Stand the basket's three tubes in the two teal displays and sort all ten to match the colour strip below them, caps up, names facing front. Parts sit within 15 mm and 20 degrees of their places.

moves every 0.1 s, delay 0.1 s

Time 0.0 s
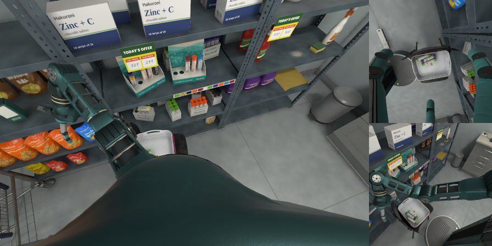C561 R395650332497600504553498585148t500416653i573542653m427542653e449609297 E493561

hold
R501506495498499501500
R503516488495498504500
R505527480492497507500
R507535473489497509500
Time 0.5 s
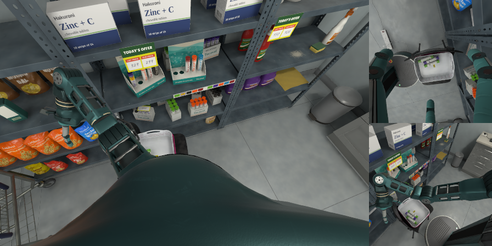C561 R396655328493600499551504586148t500416653i573542653m427542653e451612296 E493561

R510539468487498510500
R511540465486499511500
R512539462486500512500
R513537462487502512500
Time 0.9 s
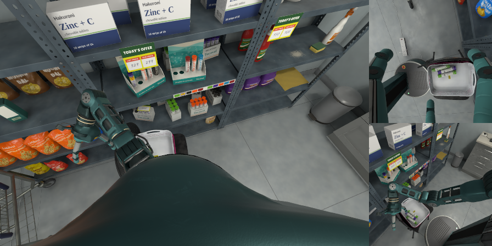C561 R400673311476595478546531583148t500416653i573542653m427542653e463628287 E493561

R514535462487503512500
R514533462488504511500
R513527467490505509500
R510520475493505506500
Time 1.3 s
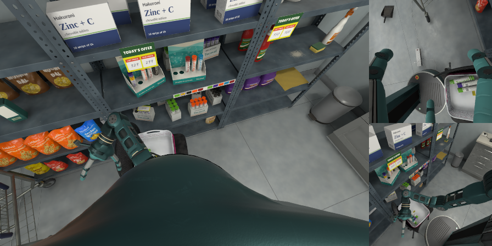C561 R405687295460584464544552573148t500416653i573542653m427542653e475639276 E493561

R506511485496503503500
R503505494498501501500
hold
hold
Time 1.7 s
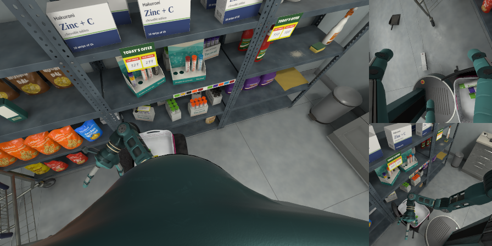C561 R407690291456582462544556570148t500416653i573542653m427542653e478641272 E493561

hold
B500500498
B500500494
B500500487
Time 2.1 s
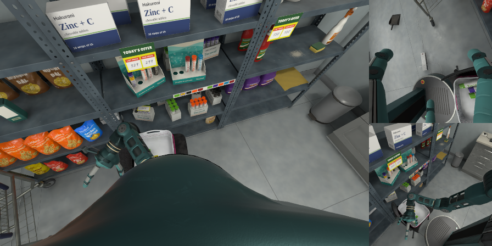C561 R407690291457582462544556570148t500416653i573542653m427542653e478641272 E493561

B500500480
B500500473
B500500467
B500500461
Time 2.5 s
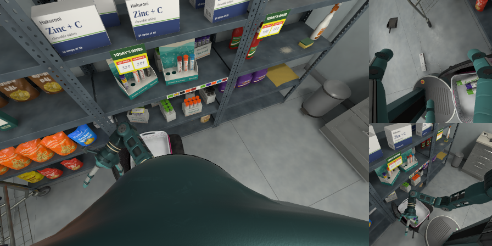C561 R407690291457582462544556570148t500416653i573542653m427542653e478641272 E493561

B500500456
R501500501 B500500450
B500500445
B500500440
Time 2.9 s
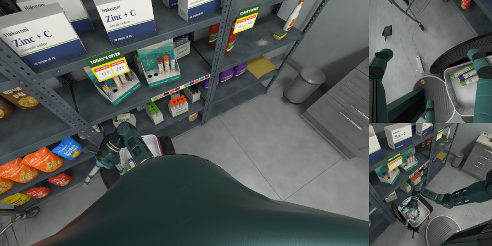C561 R407690291457582462544556570148t500416653i573542653m427542653e478641273 E493561

B500500436
B500500432
B500500428
B500500425
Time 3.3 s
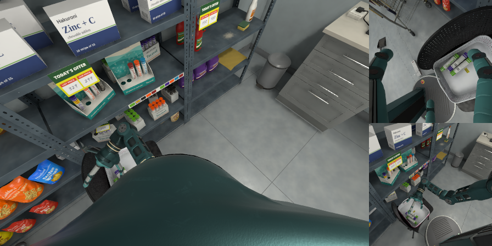C561 R407690291457582462544556570148t500416653i573542653m427542653e477641272 E493561

B500500421
B500500419
B500500417
B500500416
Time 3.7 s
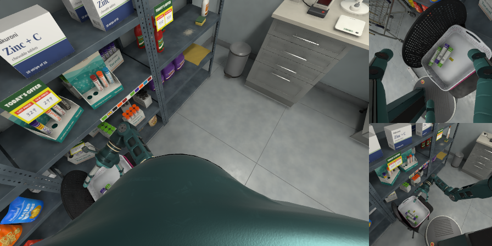C561 R407690291457582462544556570148t500416653i573542653m427542653e478641273 E493561

B500500415
B500500414
B500500414
B500500415
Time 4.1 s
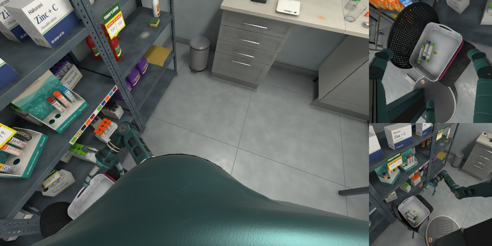C561 R407690291457582462544556570148t500416653i573542653m427542653e478641273 E493561

B500500417
R500499500 B500500418
B500500420
R500500500 B500500422
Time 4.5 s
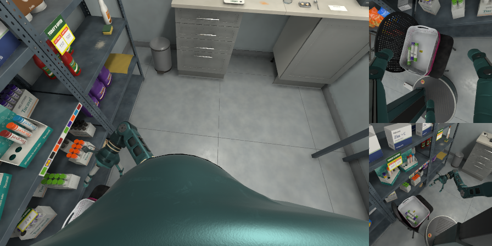C561 R407690291457582462544556570148t500416653i573542653m427542653e478641273 E493561

B500500426
B500500429
B500500433
B500500437
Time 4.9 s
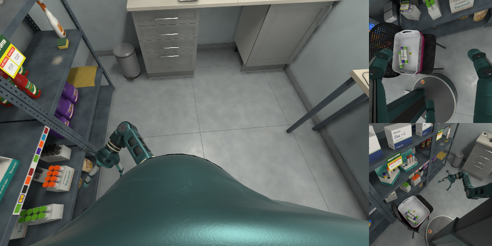C561 R407690291457582462544556570148t500416653i573542653m427542653e477641272 E493561

B500500442
B500500447
B500500453
B500500458
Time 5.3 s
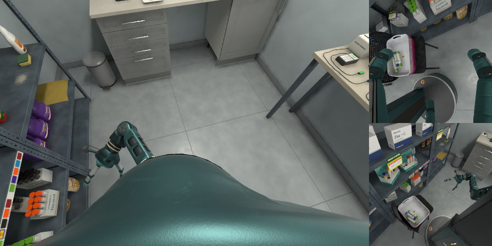C561 R407690291457582462544556570148t500416653i573542653m427542653e477641272 E493561

B500500464
R499500499 B500500471
B500500477
B500500483
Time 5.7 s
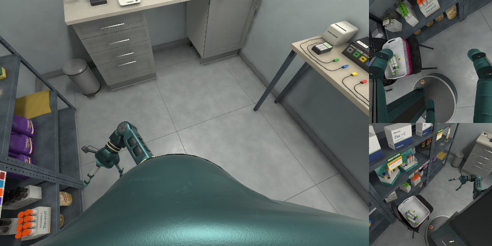C561 R407690291457582462544556570148t500416653i573542653m427542653e478641273 E493561

B500500489
hold
B502500504
B507500512
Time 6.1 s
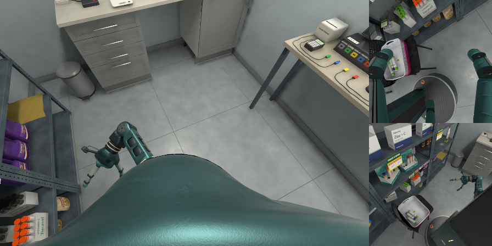C561 R407690291457582462544556570148t500416653i573542653m427542653e478641273 E493561

R500500500 B512500520
B517500527
R499501501 B522501535
B527501542
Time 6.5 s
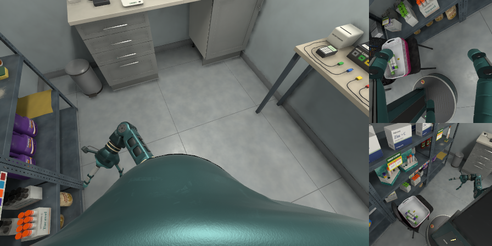C561 R407690291457582462544556570148t500416653i573542653m427542653e479641272 E493561

R499500500 B531501548
B534502554
B538502561
B542503565
